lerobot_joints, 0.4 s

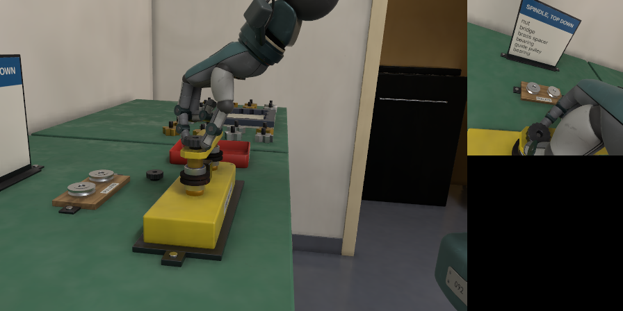R joints 27 -9 127 22 26, 470 -179 126, 20 19 -96, 68 -74 0, 12, tips 18 29 124, 15 68 125, 7 44 70. Torso joints 490. Camera 521 344 245, -19 -95 -26, -98 18 4
{"j1.pos": 27.3, "j2.pos": -8.9, "j3.pos": 126.8, "j4.pos": 22.1, "j5.pos": 25.6, "grip.pos": 12, "thumb_x.pos": 18.4, "thumb_y.pos": 28.9, "thumb_z.pos": 123.8, "index_x.pos": 14.7, "index_y.pos": 67.7, "index_z.pos": 124.6, "middle_x.pos": 6.8, "middle_y.pos": 43.5, "middle_z.pos": 70.4, "t1.pos": 489.8}

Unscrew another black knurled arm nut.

{"j1.pos": 26.1, "j2.pos": -6.9, "j3.pos": 123.0, "j4.pos": 26.5, "j5.pos": 9.4, "grip.pos": 0, "thumb_x.pos": 22.5, "thumb_y.pos": 77.4, "thumb_z.pos": 95.0, "index_x.pos": 25.7, "index_y.pos": 17.0, "index_z.pos": 92.8, "middle_x.pos": 6.8, "middle_y.pos": 43.6, "middle_z.pos": 66.2, "t1.pos": 489.9}
